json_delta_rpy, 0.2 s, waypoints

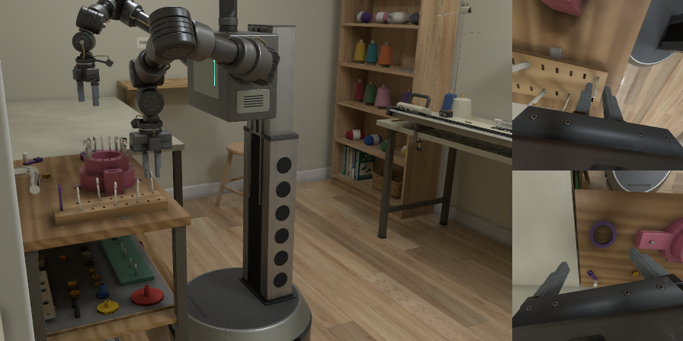R 458 -329 219, 0 0 -100, -24 97 0, 110. L 396 227 88, 0 0 -100, -100 3 0, 20. Base. Camera 807 1631 531, -45 -85 -29, -88 47 2

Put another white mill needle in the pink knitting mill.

{"right": {"position": {"x": -0.5, "y": 0.5, "z": 0.4}}, "left": {"position": {"x": 0.2, "y": 0.0, "z": -4.8}, "rotation": {"roll": 0.0, "pitch": -0.2, "yaw": 0.1}}, "base": {"forward": 0.2, "left": 0.0, "turn_left": 0.0}}
